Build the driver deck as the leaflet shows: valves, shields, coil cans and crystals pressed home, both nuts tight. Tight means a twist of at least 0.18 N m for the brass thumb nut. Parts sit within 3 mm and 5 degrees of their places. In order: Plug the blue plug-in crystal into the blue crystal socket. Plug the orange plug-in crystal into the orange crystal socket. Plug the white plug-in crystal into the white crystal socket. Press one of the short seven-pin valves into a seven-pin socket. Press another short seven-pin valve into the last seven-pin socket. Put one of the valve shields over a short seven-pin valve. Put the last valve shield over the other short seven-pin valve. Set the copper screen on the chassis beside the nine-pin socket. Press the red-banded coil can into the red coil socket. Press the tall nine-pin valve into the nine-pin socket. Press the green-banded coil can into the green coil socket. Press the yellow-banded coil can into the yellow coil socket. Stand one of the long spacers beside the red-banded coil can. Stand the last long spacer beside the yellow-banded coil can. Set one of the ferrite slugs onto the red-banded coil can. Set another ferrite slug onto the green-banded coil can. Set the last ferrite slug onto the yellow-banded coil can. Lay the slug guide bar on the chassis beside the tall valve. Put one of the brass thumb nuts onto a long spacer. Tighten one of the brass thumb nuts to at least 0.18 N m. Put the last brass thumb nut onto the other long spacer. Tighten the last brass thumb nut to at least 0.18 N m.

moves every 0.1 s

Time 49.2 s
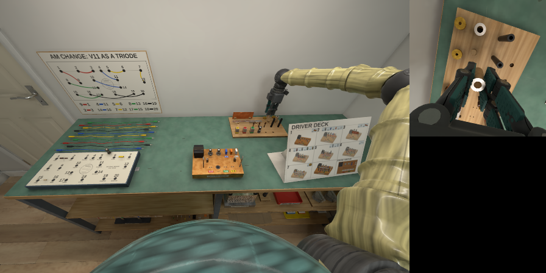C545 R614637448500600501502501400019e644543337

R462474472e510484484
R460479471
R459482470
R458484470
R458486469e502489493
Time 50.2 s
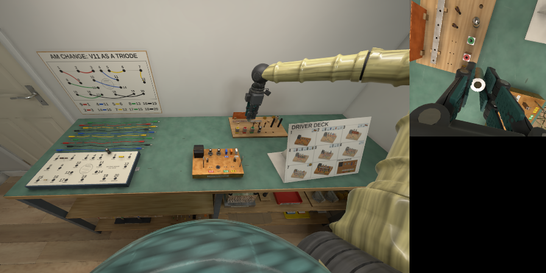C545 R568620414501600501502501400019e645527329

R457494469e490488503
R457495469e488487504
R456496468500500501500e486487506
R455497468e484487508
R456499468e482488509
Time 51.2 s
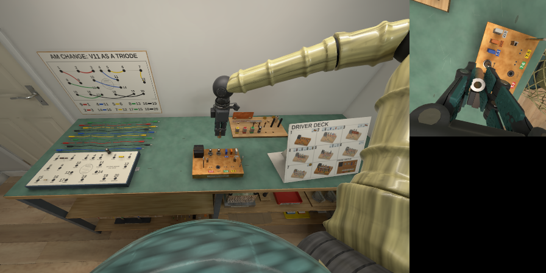C545 R522620380500600501502501400019e624513338

R469514478e475497514
R477515484e480500512
R486514489
R492512494
R497509497
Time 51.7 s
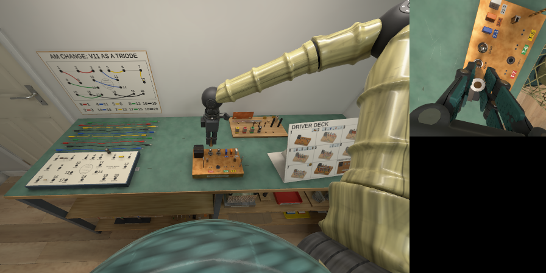C545 R512628373500600501502501400019e614512344

R499506499
hold
hold
hold
R500509500
R500519500
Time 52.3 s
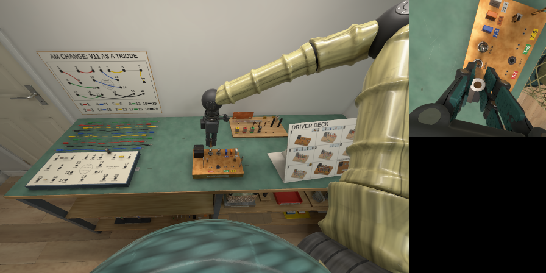C545 R512630374500600501502501400019e613513345

R500526500e495513510
R499526500e495515511
R499523500
R500518500
R500514499
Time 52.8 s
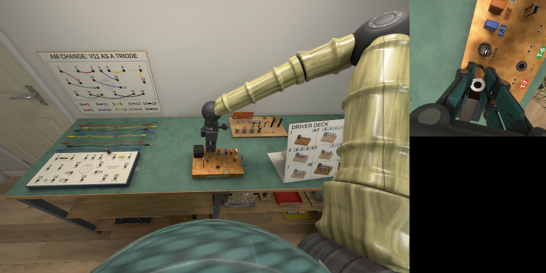C545 R512642374500600500502500400019e610519350

R500511499
R500509500
R499510500
hold
hold
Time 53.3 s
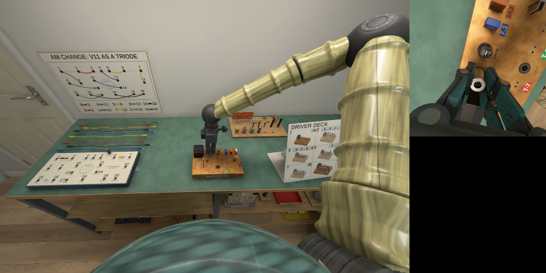C545 R512646374500600501502501400019e608520352

R500505500
R500500500500500500512
R500499500e503503500
Re503503500
hold
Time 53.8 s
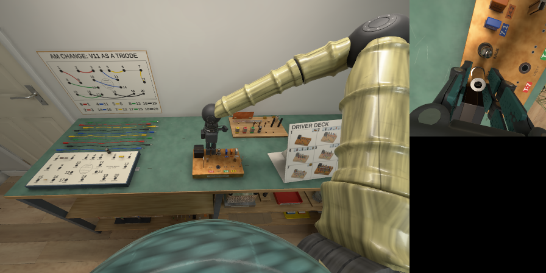C545 R512645374500600501502501400031e609520351

R499498499
R499490500
R501480501
R509472506
R519471512499500500503e526495484
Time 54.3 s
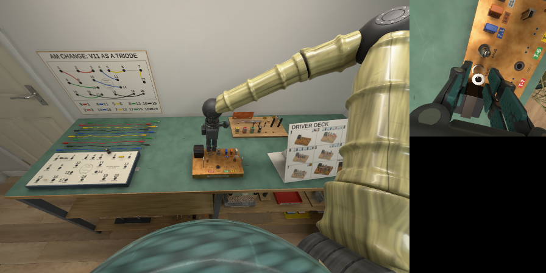C545 R514638375500600501502501400031e612516348

R531475520e535500481
R539481526e536504480
R542486528e534507481
R544489529e531510483
R544492530
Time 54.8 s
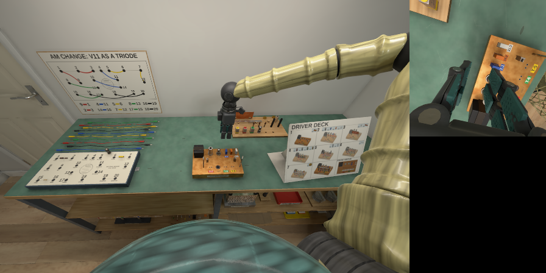C545 R535627388499600500502500400034e631519337

R544494530
R545496530e523511486
R544497530e521513488
R545498530e518512490
R545499530e516511491
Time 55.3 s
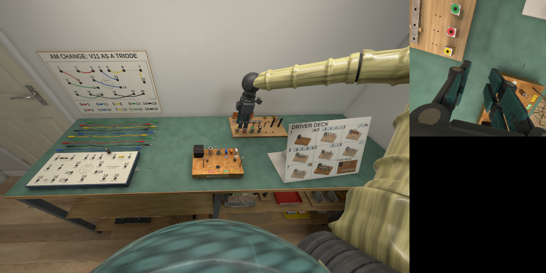C545 R559625405499600500502500400034e643526330

R544500530e513511493
R544501530e510510495
R545502530e508510497
R545503529e506509498
R544503530e504510500
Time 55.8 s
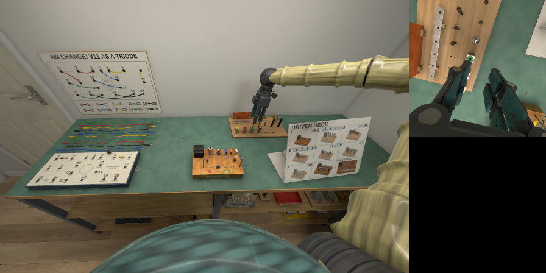C545 R584626421499600500502500400034e649532327

R543504530e502511503
R544506530e500510505
R544507529e499511507
R544508529e497511509
R543509529e495512511
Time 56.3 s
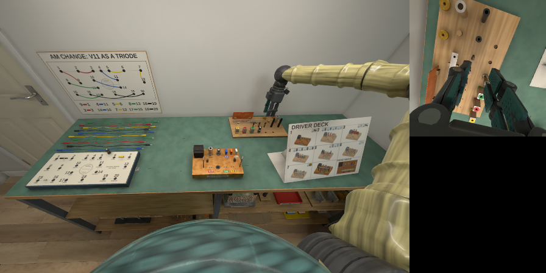C545 R609629437499600500502500400034e649538329

R542512530e492514514
R541515529e490516517
R538520526e490518517
R533523523501500499500e489519517
R522522515
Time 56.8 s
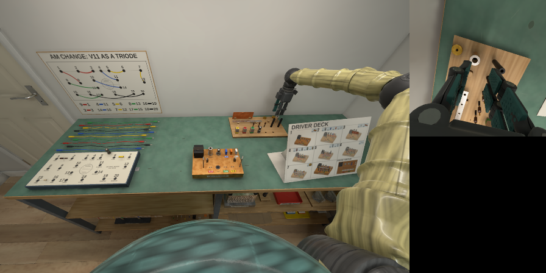C545 R631639452499600499502499400034e644547338

R510518508
R502510503
hold
hold
hold
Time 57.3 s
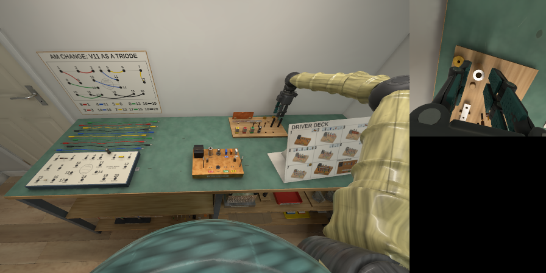C545 R634644454500600500502500400034e643550340

hold
R499508499
R499517498
R499520498
R499517499501501500500
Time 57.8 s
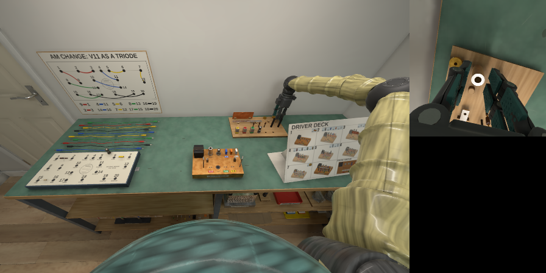C545 R634650454500600500502500400034e642552341

R499510499
hold
hold
R500498500500500500466
hold
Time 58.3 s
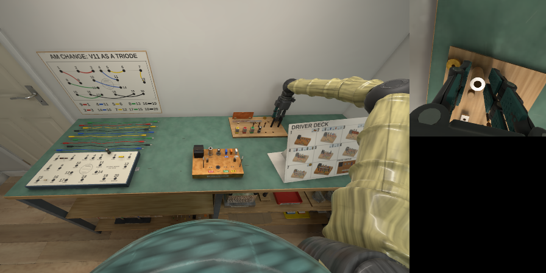C545 R634653454500600501501501400033e642553341

R499499500
hold
R499498499
R499490499
R499478499e504493495
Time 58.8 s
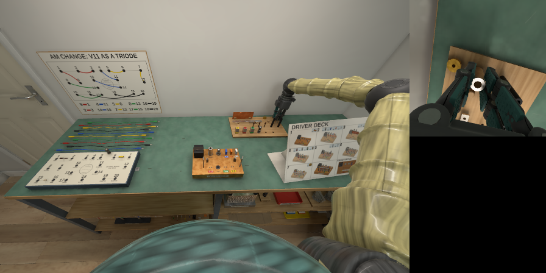C545 R634651454500600501501501400019e643552340

R494465496e506486491
R488456492e507480489
R478457485e509477484
R469462478e510477483
R464469473e510480483
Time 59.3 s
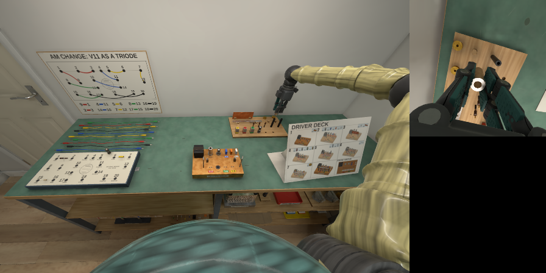C545 R625631448500600502501502400019e648542333

R461474471e509483484
R459480470e508486486
R457482469e506487488
R456485469e504488490
R455487468e502489492
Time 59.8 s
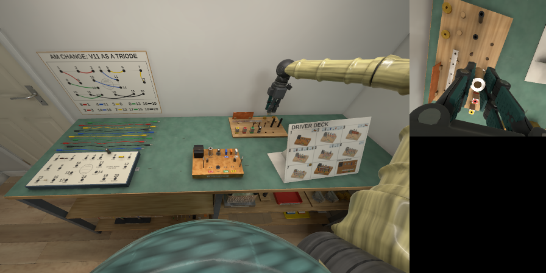C545 R603620431501600502501502400019e652534325

R455490468e501491494
R455492468
R455493468
R455494467
R454496467e494491502
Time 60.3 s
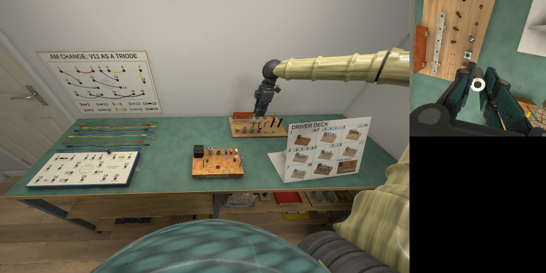C545 R579615414500600501501501400019e651527322

R454498467e492492504
R455499468499499501500e490490505
R455500468e487488507
R454501467e485488509
R454503467e482488511
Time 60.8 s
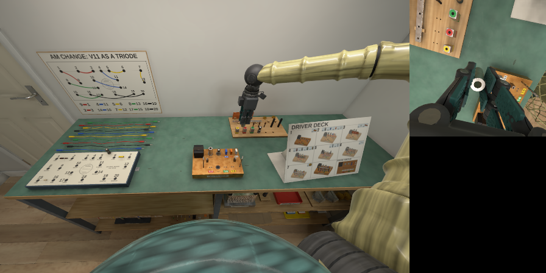C545 R555615396500600501502501400019e645521325

R455506468e479488513
R456508468e476489515
R457512469e475491516
R459514471e474492517
R466517476e476496517
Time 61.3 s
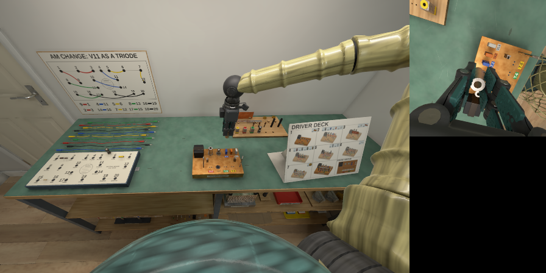C545 R532620380500600501502501400019e631514333

R475518482e480499515
R484517488e487502511
R491514493e492504508
R496510497
R499506499
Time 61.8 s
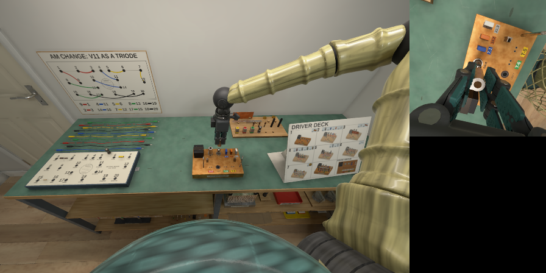C545 R524628374500600500502500400019e624515339

hold
hold
R499500500
hold
R499501500
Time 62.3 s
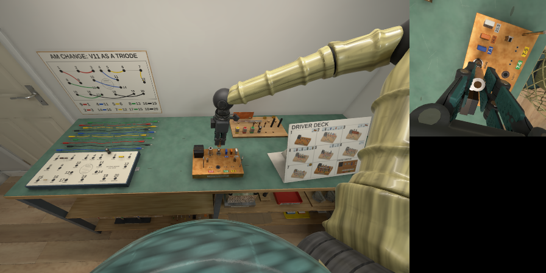C545 R524629374499600500502500400019e624515339

R500509500
R501518500
R500525500e496511510
R499527500e495512511
R500524499e494510509
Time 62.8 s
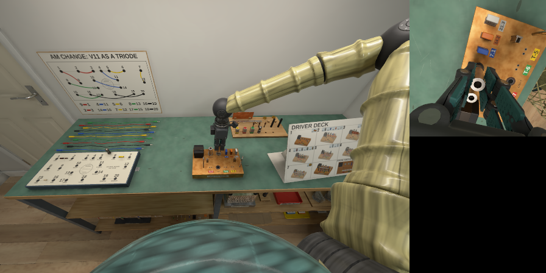C545 R524641374500600500502500400019e622519343

R500518499e496507506
R500513500e497506505
R499511500e497506505
R499510500
R499511500
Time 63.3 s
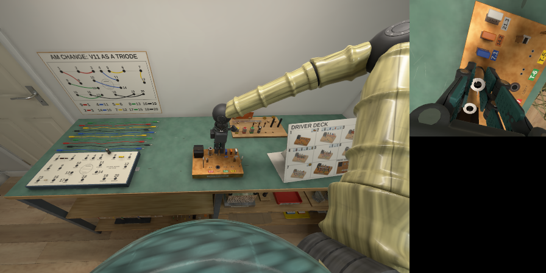C545 R524646374500600500502500400019e620522347

hold
hold
R499505500
R499500500500500500512
R499499500
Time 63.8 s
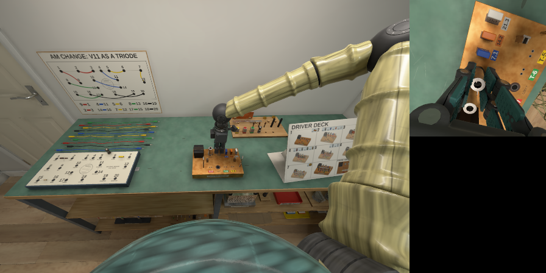C545 R524645374500600500502500400022e620521346

hold
hold
R500498500
R500490500
R500482501e507494493
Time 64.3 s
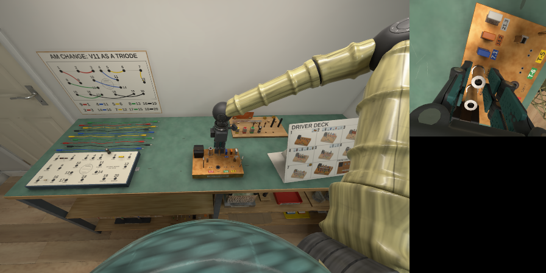C545 R524642374500600500502500400031e620520345

R504475507e511494490
R510472517e514494488
R516475529e514498489
R521481537500500500491e514502491
R524486542e511505494
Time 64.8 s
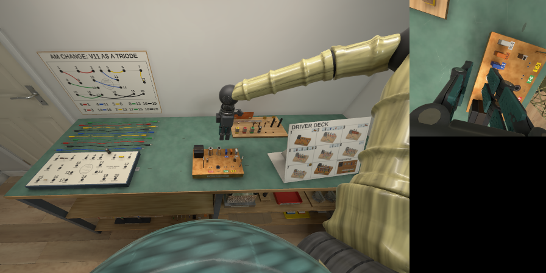C545 R532630388499600500502500400023e628519339

R524488544e508506497
R525491544e506507500
R525493544500500499500e503507502
R525495544e501508504
R525497544e499509505
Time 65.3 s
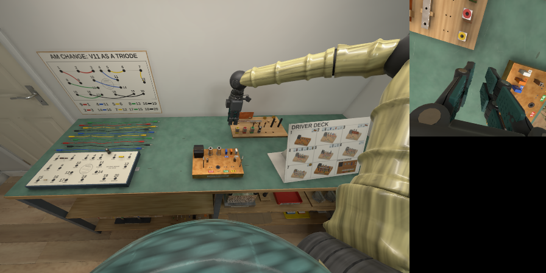C545 R546626413500600500502500400022e631523339

R525498544e497509507
R525500544e495510509
R525501545e493510510
R525504544e491512512
R524505544e490514513
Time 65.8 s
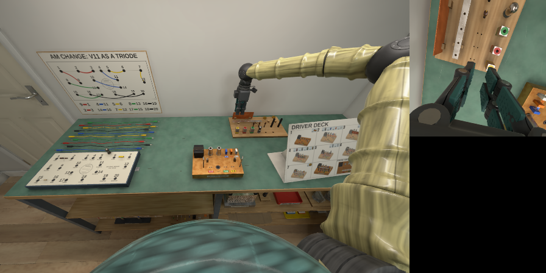C545 R559626435500600499502499400022e628529344

R524507544e487515515
R524510544e485517516
R523514542e484519517
R521520538e484522517
R518524532501501499500e484523516
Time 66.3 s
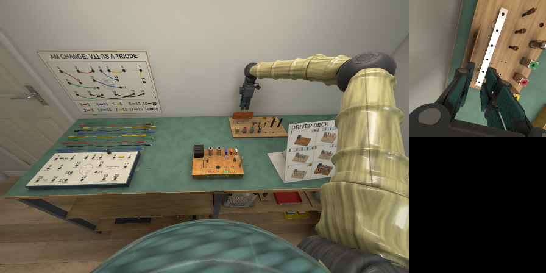C545 R573634460500600499502499400022e620540353

R510523520e489519511
R503518509
R501509502
hold
hold
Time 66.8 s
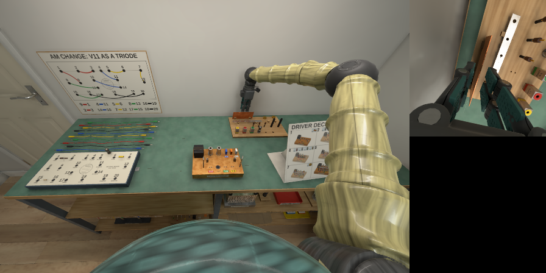C545 R576640464500600500501500400022e616546357

hold
R499500500
R499505499
R498513498
R498519497500499501500
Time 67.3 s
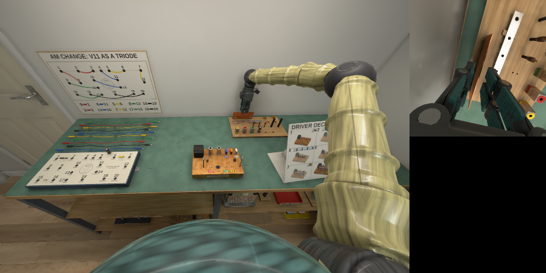C545 R575644463500600500501500400022e616546357

R499520498
R500515499
R499507499501500500500
hold
hold
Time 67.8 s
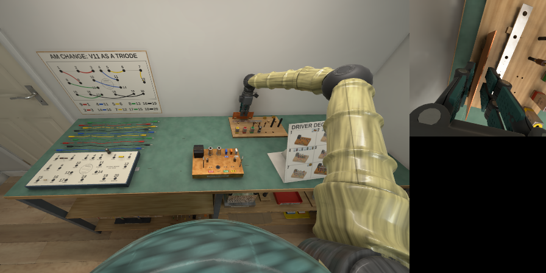C545 R575650463499600501502501400022e616549358

hold
R500499500500500500478
R500499500
hold
hold
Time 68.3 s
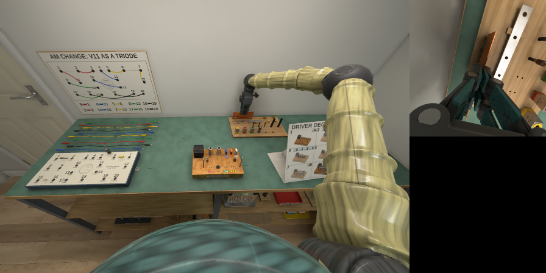C545 R575650463499600501502501400001e616549358

hold
hold
R499494499
R499485499
R497474495
R494465488e511483490
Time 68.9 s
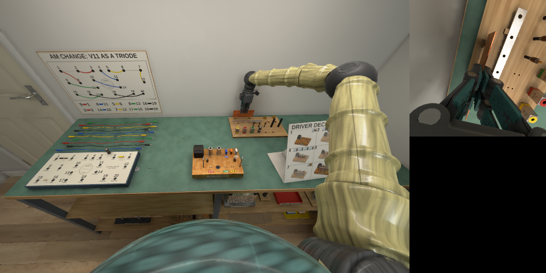C545 R575644462499600501502501400001e617546356

R489463478
R484467467
R480473459
R478478455
R477481453e517482481
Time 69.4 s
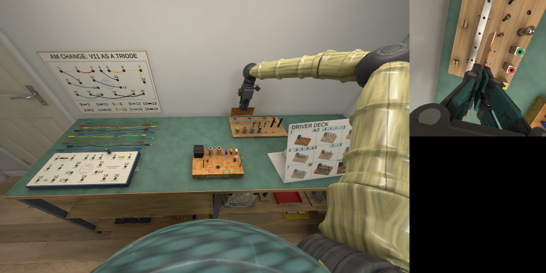C545 R566628444500600502502502400001e627532347

R477484452e516486483
R477487452e514486484
R477489452e511486485
R476491452e509488486
R476492452e507489488
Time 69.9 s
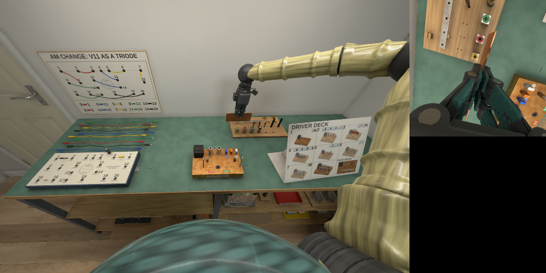C545 R555622421500600502502502400001e634524337

R476493451e506489489
R476495451e505489490
R476496451e503490492
R476498451e501491494
R476501451e498491496
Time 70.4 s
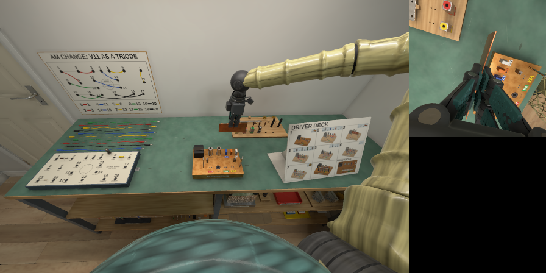C545 R541619392500600502502502400001e636518332

R476503451e495491498
R476505452e493492500
R477509453e491493503
R480513460e489495506
R485516469e489498508
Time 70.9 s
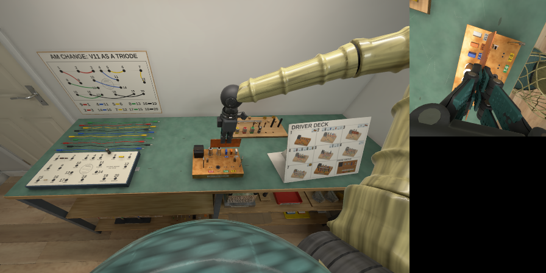C545 R529623367500600501502501400001e632514333

R490517479e491502508
R494515488
R497511494
R499507498
hold
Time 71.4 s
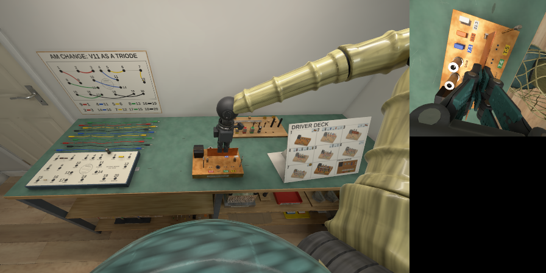C545 R526631361499600501502501400001e629514336

R499501500
hold
hold
hold
R500505499500500502500
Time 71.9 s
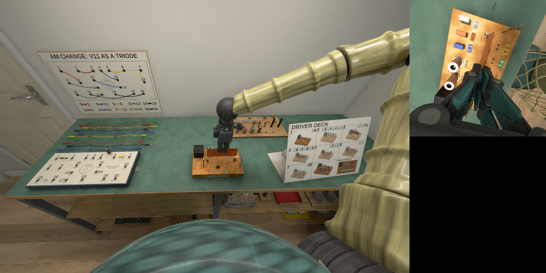C545 R526631361499600501502501400001e628514336

R500510500499500504500
R501511500499500504500
R500508500
R501504500
R501501500501500499500
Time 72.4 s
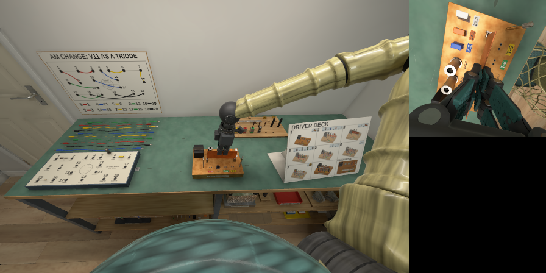C545 R527636361495600500502500400001e631518337

R500502499501500497500e494499504
R498504499500500496500
R498506500500500496500
R498505500
R499502500
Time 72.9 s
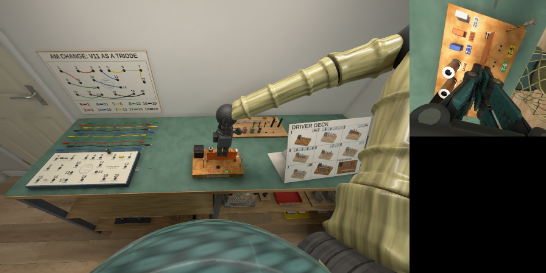C545 R526638361500600500502500400001e626517339

hold
hold
hold
R499503500
R499507500
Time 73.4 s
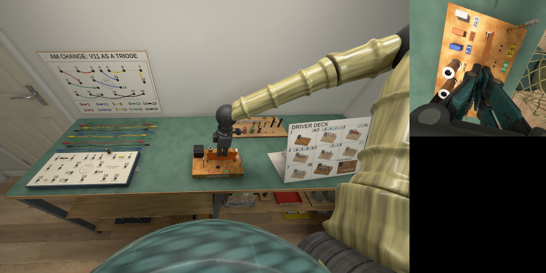C545 R526639361500600500502500400001e626518340

R500509500
R500507499
R500504499
R499501499500500500510
R499500500500500500508
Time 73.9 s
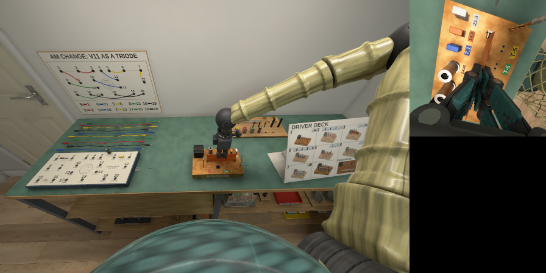C545 R526642361500600500502500400003e625519341

hold
hold
R500498500
R500490500
R502480503e509496491
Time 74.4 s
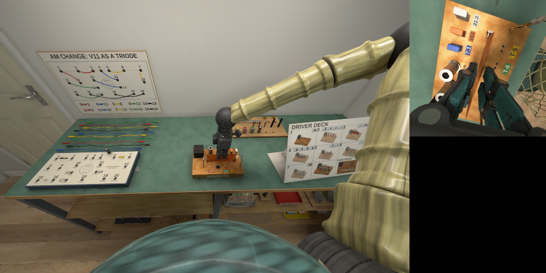C545 R526641361500600500502500400014e625518340

R509472513
R518470525499500500519
R525477535
R528486542e520509489
R530493545e517512493
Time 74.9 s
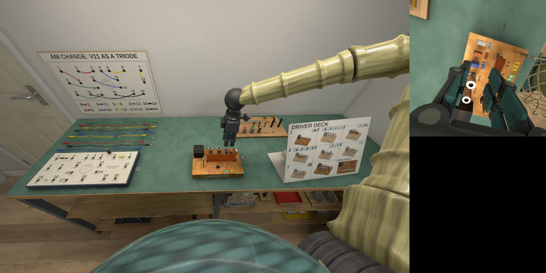C545 R536628376499600500502500400033e636518332

R531497545e513511495
R531502544e508511499
R531505545e506512502
R531508545e503512504
R530511544e501512506
